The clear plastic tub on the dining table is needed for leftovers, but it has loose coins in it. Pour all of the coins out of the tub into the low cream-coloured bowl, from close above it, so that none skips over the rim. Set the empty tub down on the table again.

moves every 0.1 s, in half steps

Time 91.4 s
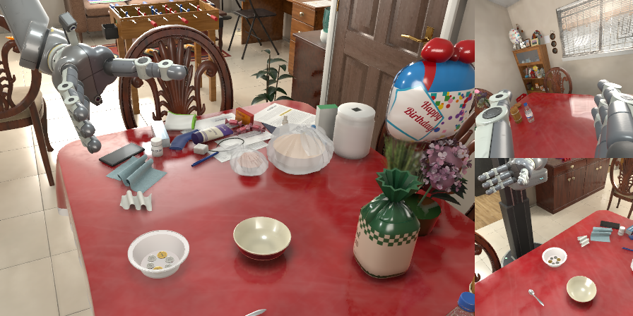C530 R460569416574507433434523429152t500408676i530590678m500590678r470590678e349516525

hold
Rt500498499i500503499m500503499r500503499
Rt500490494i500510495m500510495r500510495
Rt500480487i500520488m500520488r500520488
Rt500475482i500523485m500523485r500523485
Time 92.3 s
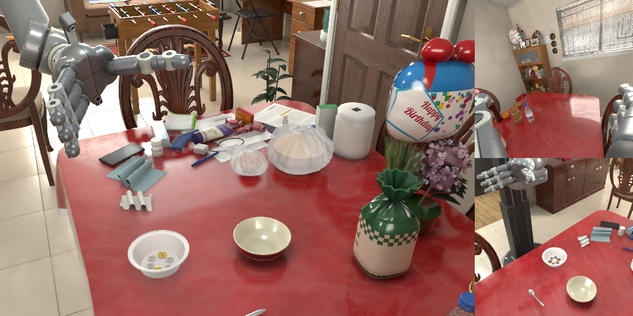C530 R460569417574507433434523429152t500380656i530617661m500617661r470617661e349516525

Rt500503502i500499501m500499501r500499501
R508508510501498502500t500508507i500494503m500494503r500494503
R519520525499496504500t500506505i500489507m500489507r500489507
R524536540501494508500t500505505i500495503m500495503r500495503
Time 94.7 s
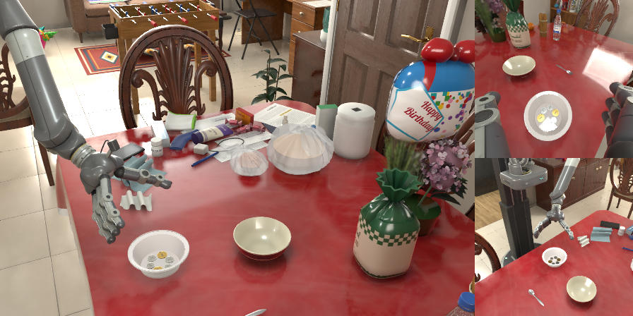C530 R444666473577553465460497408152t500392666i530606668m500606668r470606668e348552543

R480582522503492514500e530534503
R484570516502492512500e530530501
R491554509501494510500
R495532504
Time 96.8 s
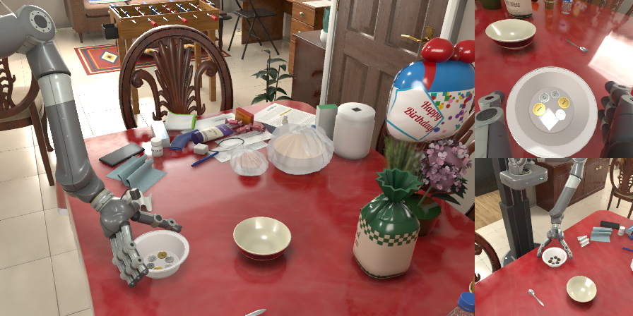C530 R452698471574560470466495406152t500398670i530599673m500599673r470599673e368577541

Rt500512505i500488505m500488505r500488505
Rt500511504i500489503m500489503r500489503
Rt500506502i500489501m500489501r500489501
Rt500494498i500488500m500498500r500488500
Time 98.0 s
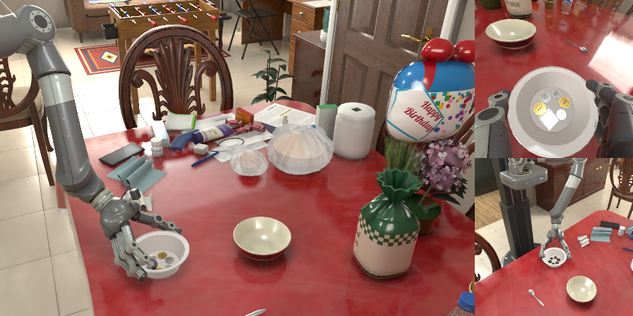C530 R452698471574560470466495406152t500409676i530568678m500587678r470568678e368576541

Rt500509503m500490503r500496501
Rm500489503r500496501
R500496500t500506502
R500492500e492498503
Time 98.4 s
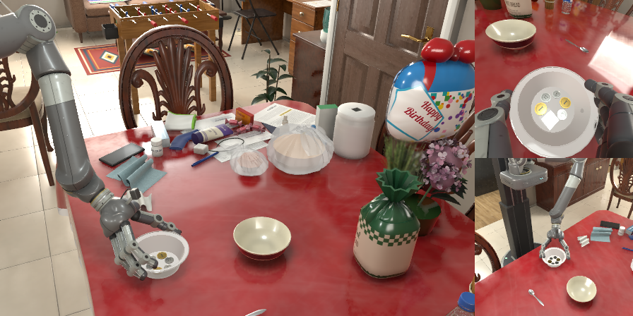C530 R452697471574560470466495406151t500412676i530565678m500586678r470567679e368576541

R500480500
R500466500
R500456500
R502456499t500506501i500497500m500489502r500496500
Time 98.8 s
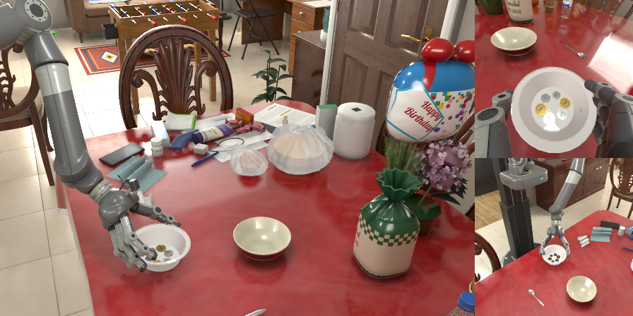C530 R452691471574560470466495406147t500414677i530565678m500584678r470565679e367570541

R500466500t500507501i500496500
R500484500m500488502r500496500
Rt500507501i500497500
Rr500497500
hold
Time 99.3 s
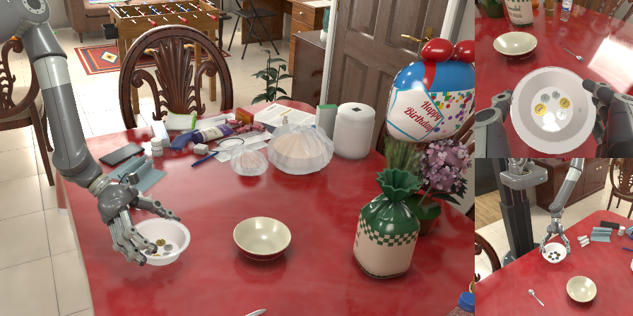C530 R452686471574560470466495406144t500415676i530561678m500582678r470563679e367565541

R508490499
R523472499499498503500
R543460496497496505500
R562456496497496509500
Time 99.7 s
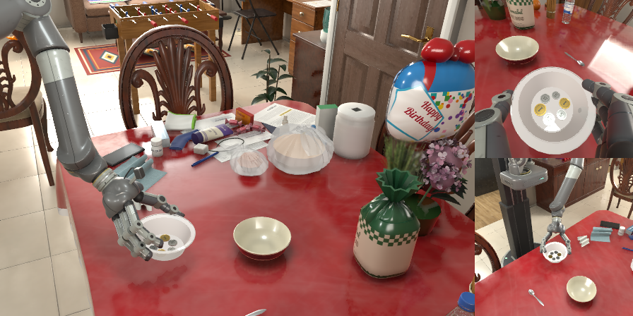C530 R455682471574561470467494406143t500415676i530561678m500581678r470562679e371559538

R577460497494492515500e552438460
R587466496492488520500e563444447
R591476495491486522500e567450442
R593486494489486525500
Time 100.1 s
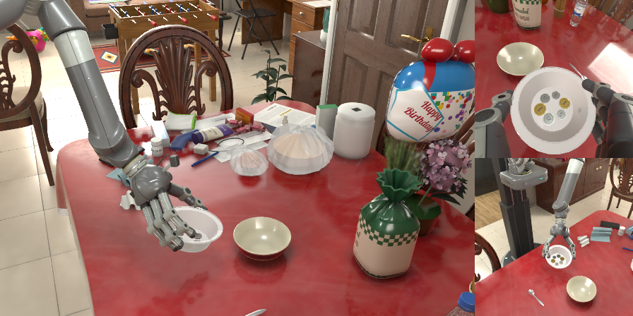C530 R472675471568568471475485404143t500415676i530561678m500581678r470562679e383548528

R589492496489484525500
R581496496487484525500
R571498497487484525500
R561502499489486523500
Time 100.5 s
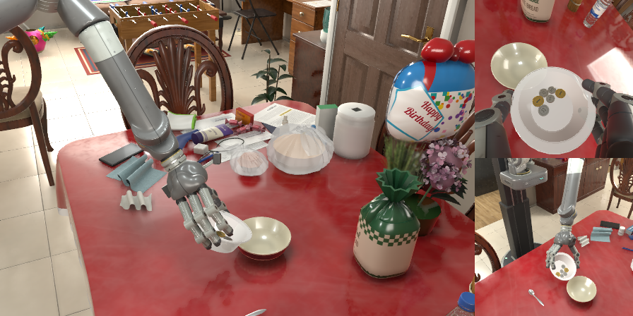C530 R493674470556578471492470405143t500415676i530561678m500581678r470562679e397544515

R552502497489488518500
R538502500490490514500m500489503
R523500499494494508500
R508500499
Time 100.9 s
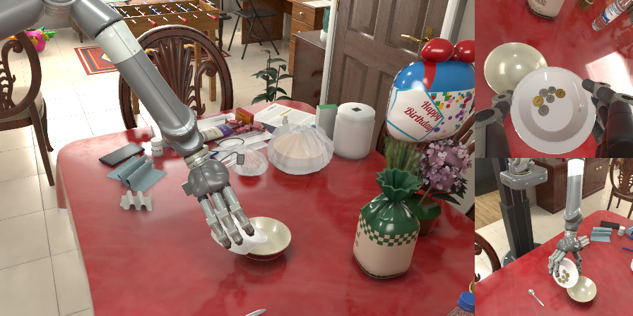C530 R501674469549581469502463407143t500415676i530561678m500581678r470562679e403545509

R503500501500498500500
hold
hold
R504494499496496506500
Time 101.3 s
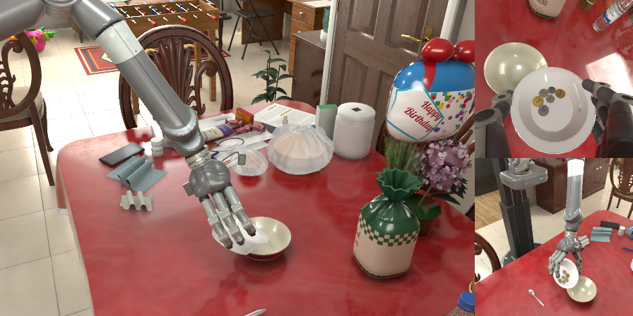C530 R502675469549581469504463407143t500415676i530561678m500581679r470562679e404545508

R508490499490490514500
R513490500485486520500
R515492501482484521500
R518496503480482522500
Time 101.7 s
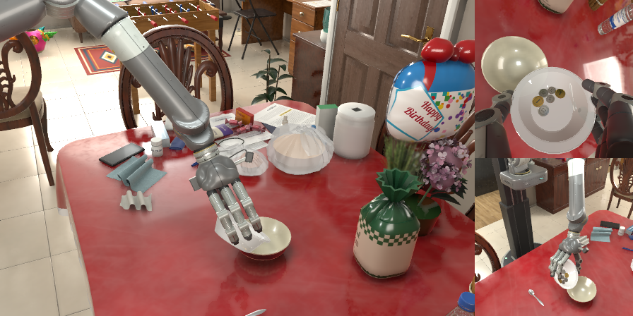C530 R504673469543584466516456412143t500415676i530561678m500581679r470562679e406545505

R519498506478482522500
R520498508476484523500
R518502509476484523500e517538494
R518502509475482521500e514540497
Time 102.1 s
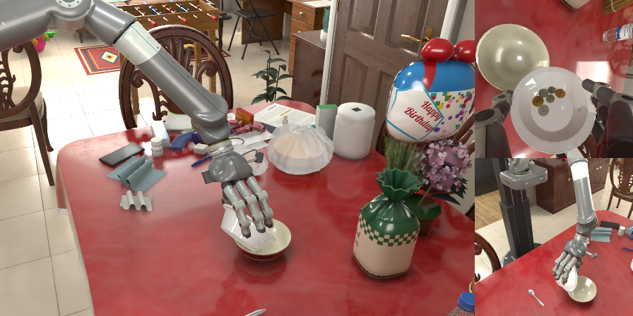C530 R508673470534583456535446424143t500415676i530561678m500581679r470562679e409552504

R516500509475482519500e511544503
R515498514474482517500e507548508
R516498516474482517500
R515498514473482515500
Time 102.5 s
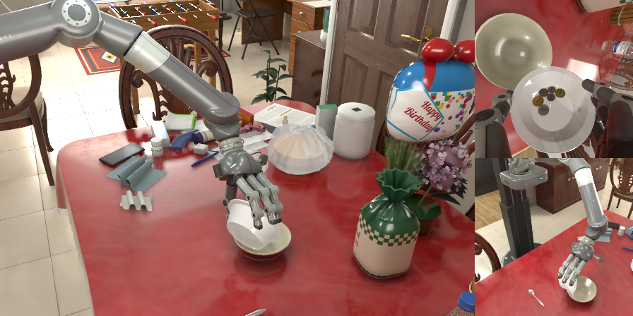C530 R512672473528578443556439444143t500415676i530561678m500581679r470562679e411562505

R513498515475484513500
R509500516477484512500
R509500516476486510500
R509498514478488509500
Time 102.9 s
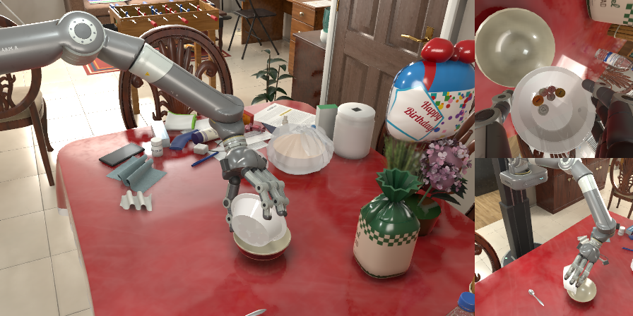C530 R514672476529569433567436463143t500415676i530561678m500581679r470562679e411574507

R507500515478486509500
R504500513477486508500
R505500515477488508500
R506500517477488508500
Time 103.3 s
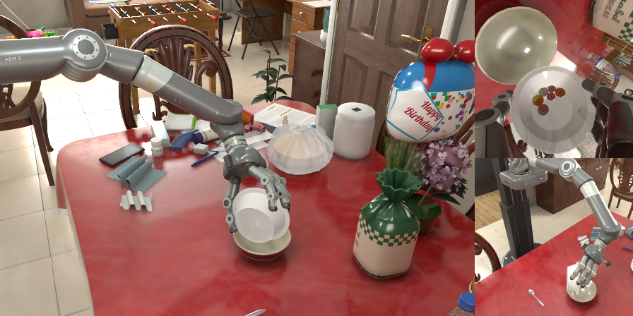C530 R516672479531559425574436481142t500415676i530561678m500581679r470562679e410584508

R505502515477486506500
R503502516478486505500
R501502515478488505500
R500504513478488503500
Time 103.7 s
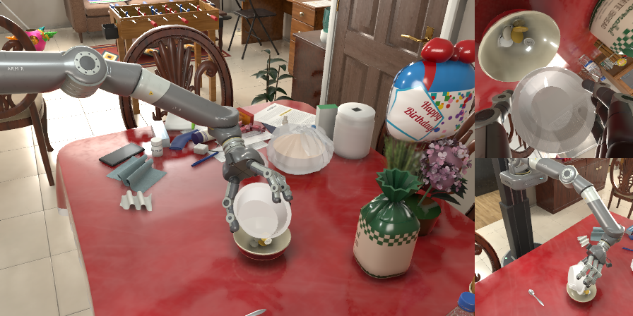C530 R516672483536547420579438499142t500415676i530561678m500581679r470562679e408594508

R501504510480490503500
R501502508488494502500
hold
hold
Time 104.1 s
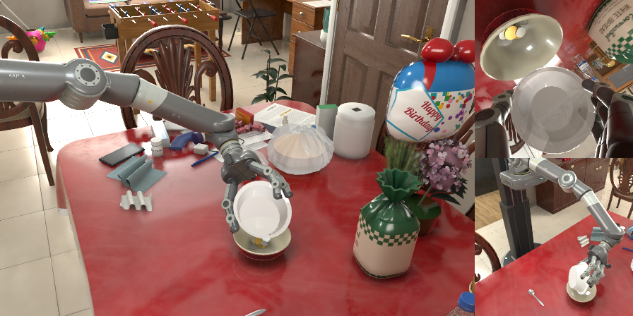C530 R517672484540540418579440509142t500415676i530561678m500581679r470562679e407600508

hold
hold
hold
R500498500502500499500
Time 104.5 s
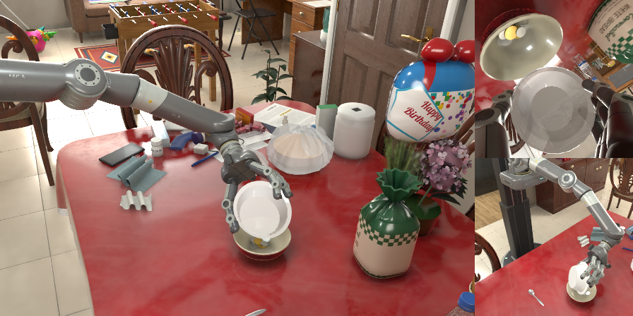C530 R517672484540540418579439509142t500415676i530561678m500581679r470562679e407600508

R500496500510504499500
R500494500518510496500
R499492496525514494500
R496494495530518494500
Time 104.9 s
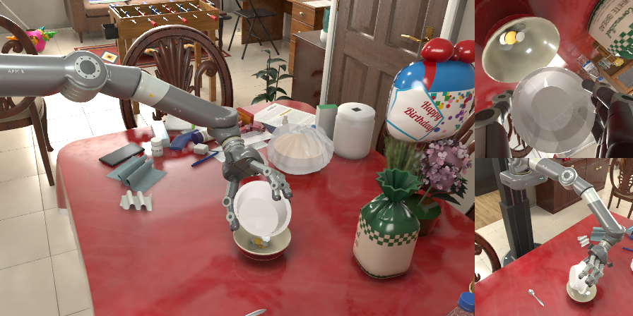C530 R516671484536549421577437496142t500415676i530561678m500581679r470562679e409593508

R495492497531518492500
R492494496530518490500
R489494497530518490500
R486494496530518490500
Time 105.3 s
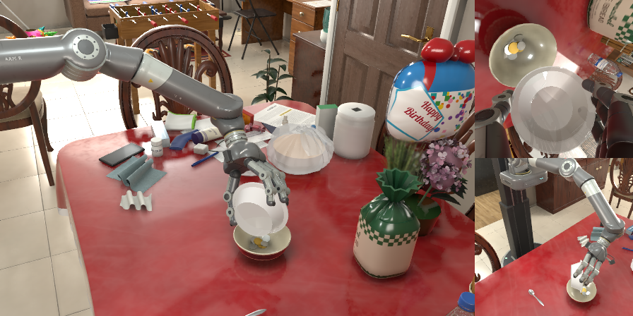C530 R515671483530562428572435474143t500415676i530561678m500581679r470562679e410580509

R484494495530518488500
R481494494529518486500
R475496496529518486500
R475496494528518484500
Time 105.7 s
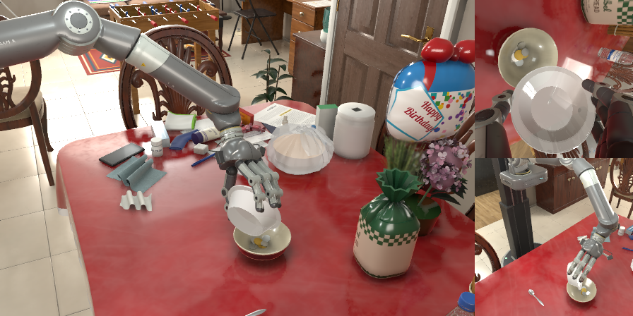C530 R510670482528576441558438448143t500415676i530561678m500581679r470562679e409565509

R472498492528518482500
R468498492526518483500
R466498492526518483500
R463500491525518481500
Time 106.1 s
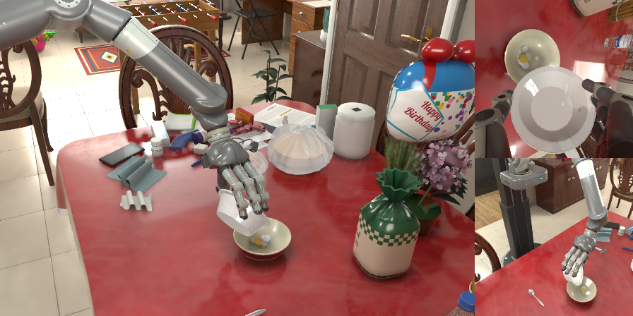C530 R504670481532582453541443428143t500415676i530561678m500581679r470562679e405551509

R461502490525518479500
R459502491523518480500
R455502492523516480500
R454504488522516478500
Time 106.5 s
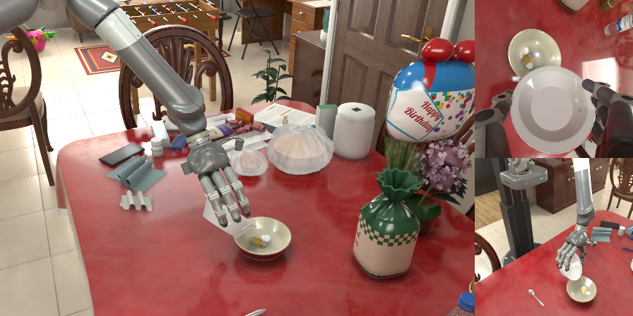C530 R495670479540584464522453415143t500415676i530561678m500581679r470562679e399541512

R452506489520518477500
R451508491520518477500
R449510492520518477500
R448510490517518475500
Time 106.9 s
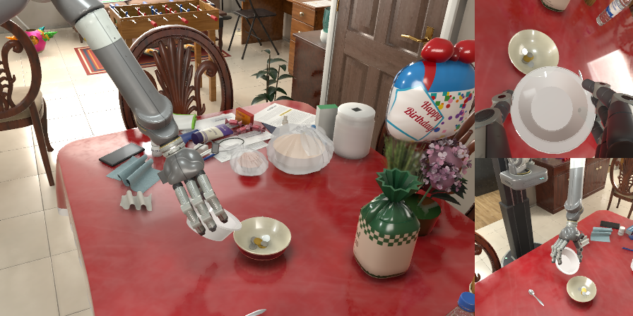C530 R484672477550581471502465406142t500415676i530561678m500581679r470562679e391539518

R448512488516518473500
R448514490516518473500
R446518491514518472500
R446520491514518472500e444562561
